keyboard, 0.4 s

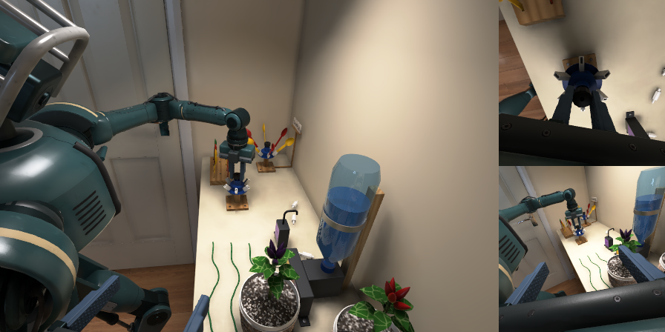R -104 301 179, 21 24 95, 98 -2 -21, 110. L -24 492 740, 0 100 0, 96 0 -29, 26. Base. Camera 619, 2 52 85, 100 -4 0

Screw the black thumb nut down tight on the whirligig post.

L> e51 x6
